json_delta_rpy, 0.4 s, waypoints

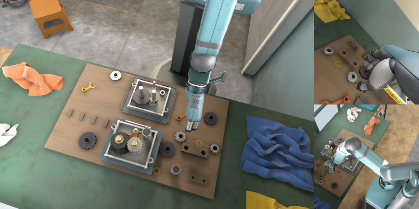R 576 119 155, 0 0 -100, 98 20 0, 47, tips 15 16 124, 24 78 125, 6 78 125. Base. Camera 864 81 858, -38 -13 -92, -38 93 3

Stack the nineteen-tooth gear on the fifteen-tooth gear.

{"arm": {"position": {"x": 29.9, "y": 132.3, "z": -48.3}, "rotation": {"roll": 0.3, "pitch": -0.2, "yaw": 11.6}, "thumb": {"thumb_x": 0.1, "thumb_y": -0.6, "thumb_z": 0.1}, "index": {"index_x": 0.0, "index_y": -0.3, "index_z": -0.6}, "middle": {"middle_x": 0.0, "middle_y": 0.7, "middle_z": 0.2}}}
